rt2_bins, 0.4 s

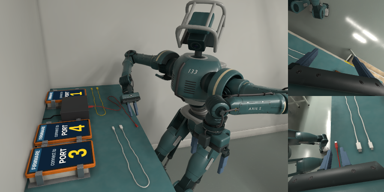R 308 -172 60, 9 64 -76, 99 -15 -1, 26. L 362 391 162, 0 0 -100, 0 100 0, 110. Base. Camera 900 748 666, -53 -74 -41, -82 57 4

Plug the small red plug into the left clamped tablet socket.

0 130 139 118 128 128 126 195 128 128 128 128 128 128 0 128 128 128
